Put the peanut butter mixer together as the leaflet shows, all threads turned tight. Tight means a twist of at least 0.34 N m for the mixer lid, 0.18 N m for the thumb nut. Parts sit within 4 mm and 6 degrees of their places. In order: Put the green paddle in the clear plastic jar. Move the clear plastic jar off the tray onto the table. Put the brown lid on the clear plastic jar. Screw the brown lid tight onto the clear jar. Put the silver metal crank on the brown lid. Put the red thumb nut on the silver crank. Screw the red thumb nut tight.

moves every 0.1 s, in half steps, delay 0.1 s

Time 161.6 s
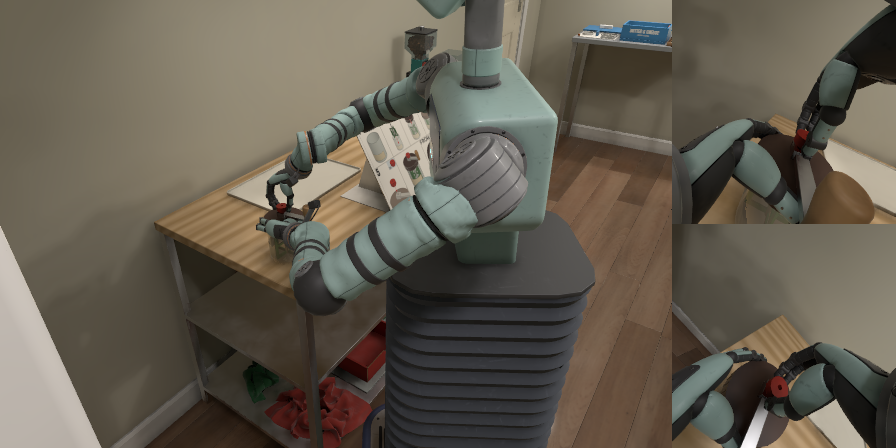C532 R460660529500600501417499555024t512520605i520557605m506557605e515621581 L459671527507537592600501492081t512517599i518408602m504409604e488634415

R500496500500462500500t500496500i500504500m500505500
R502498499499432498500
R503498498499406498500t501498500
R502496499500390500500i500501500
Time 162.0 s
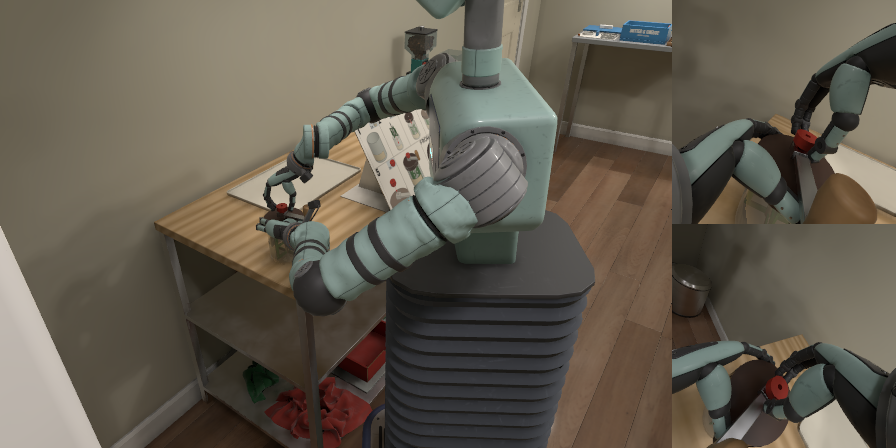C532 R460661529501600501402501520032t512517605i520561605m506561606e520618587 L459671527508537593600501492081t512517599i518408602m504409604e488634415

R502496499500384500500
R500496500499388498500
R499496498497392499500 Lt501495502
R499494498497394499500
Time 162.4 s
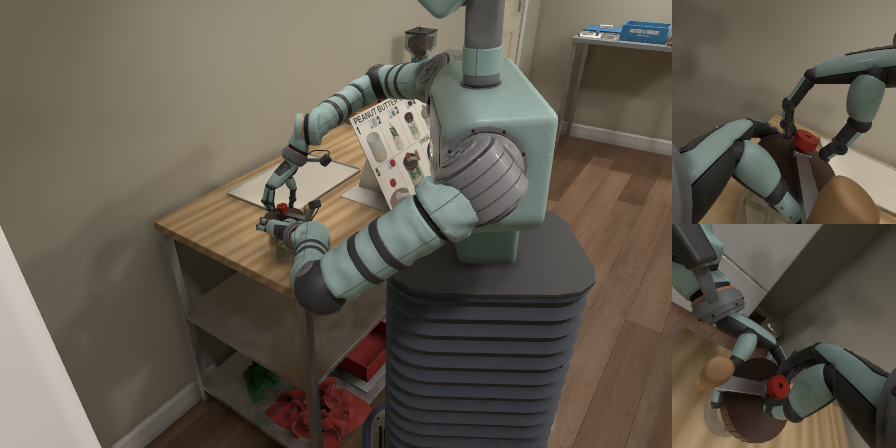C532 R460661529501600502420502440032t513517605i520561605m506562606e527605595 L459671527507537592600501492081t512517599i518408602m504409604e488634415

R497494499497394499500
R500494496499390498500
R502496496499386498500
R502496496499382498500
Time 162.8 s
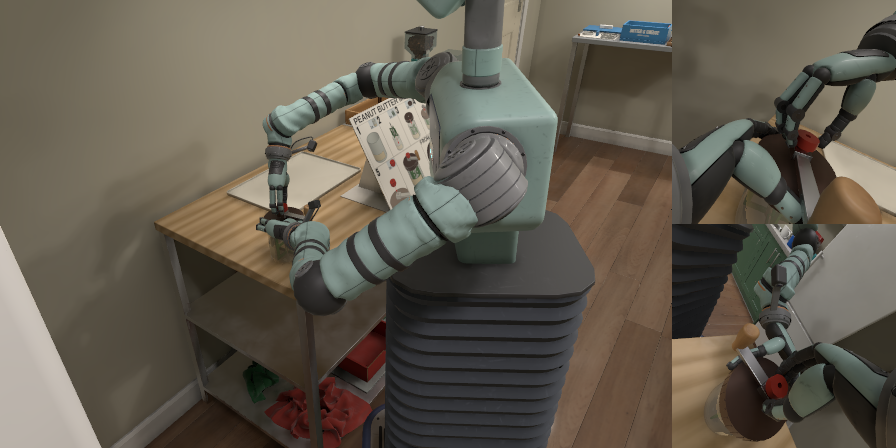C532 R459660529499600502489501401032t513517605i520561605m506562606e520602593 L459671527507537592600501492081t513517599i518408602m504409604e488634415

R501496495499382498500
R501496495502382499500
R502496496502382499500
R503496498502382499500
